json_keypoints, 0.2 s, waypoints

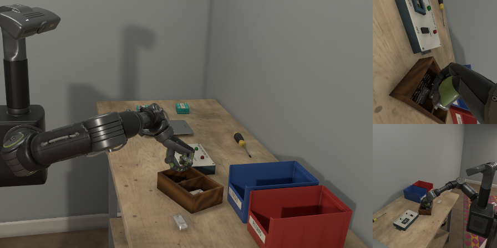R 552 -44 66, -2 -45 -89, 97 21 -12, 0, tips 19 41 95, 22 57 96, 7 50 61, -13 48 55, -26 46 51. Camera 191 -1323 727, 26 90 -35, 97 -25 6
{"arm": {"points": [553.8, 9.9, 173.5, 542.3, -45.9, 67.5, 561.7, -41.7, 65.0], "thumb": [19.0, 41.4, 94.9], "index": [22.1, 56.9, 96.4], "middle": [6.6, 50.2, 60.6], "ring": [-12.5, 48.3, 54.7], "little": [-25.7, 45.9, 50.7]}}

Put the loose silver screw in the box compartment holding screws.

{"arm": {"points": [553.4, 9.6, 145.8, 541.7, -46.3, 39.7, 561.8, -41.9, 37.2], "thumb": [20.0, 46.6, 92.8], "index": [24.1, 49.0, 90.4], "middle": [6.6, 50.2, 60.5], "ring": [-11.7, 47.4, 55.1], "little": [-25.3, 45.0, 50.8]}}
